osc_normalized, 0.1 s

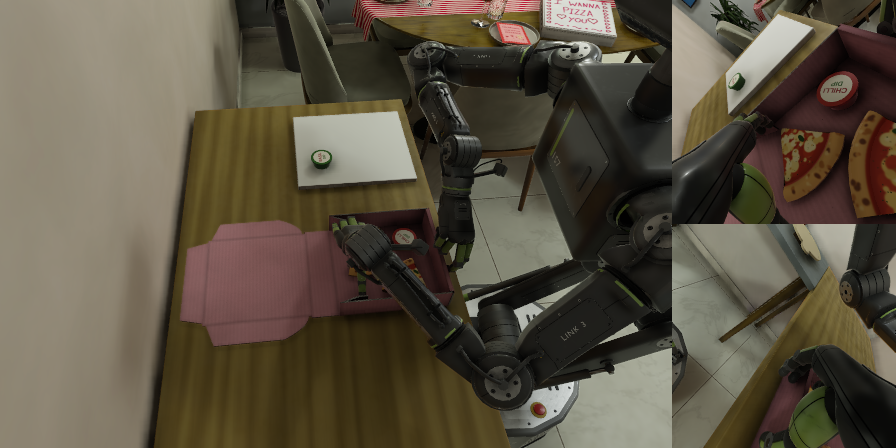R 289 19 840, 24 4 -97, -18 98 0, 68, tips 15 6 124, 24 88 126, 6 88 125, -10 40 66, -21 39 60. L 484 39 827, 8 2 -100, -6 100 2, 96, tips 16 37 106, 21 -130 107, 4 -130 109, -13 -131 105, -31 -124 85. Base. Camera 554 612 1683, -2 -62 -78, -100 2 1

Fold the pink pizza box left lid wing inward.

[-0.003, -0.001, 0.019, 0.000, 0.000, 0.000, -0.24, 0.002, 0.016, 0.000, 0.000, -0.013, 0.000, 0.001, -0.016, 0.000, 0.000, 0.000, 0.000, 0.000, 0.000, 0.000, 0.000, 0.000, 0.037, 0.001, -0.006, 0.000, -1.00, -0.006, -0.004, 0.003, 0.000, 0.000, 0.000, 0.000, 0.000, 0.000, 0.000, 0.000, 0.000, 0.000, 0.000, 0.000, 0.000, 0.000, 0.000]
